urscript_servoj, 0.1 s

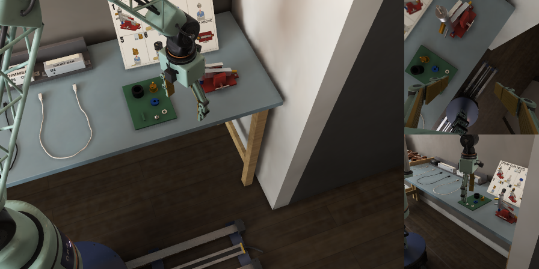R joints -26 31 113 0 36 -2, 646 300 176, 0 0 -100, 47 -88 0, 142. Torso joints 156. Base. Camera 467 -473 1210, 16 52 -84, 95 -31 -1
servoj([-0.4548, 0.5391, 1.9742, -0.0063, 0.6279, -0.0309])
rq_move(50)
set_torso([0.156])
set_base([0.000, 0.000, 0.0000])

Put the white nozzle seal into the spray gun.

servoj([-0.5181, 0.5646, 1.9858, -0.0069, 0.5904, -0.1371])
rq_move(97)
set_base([0.000, 0.000, -0.0001])
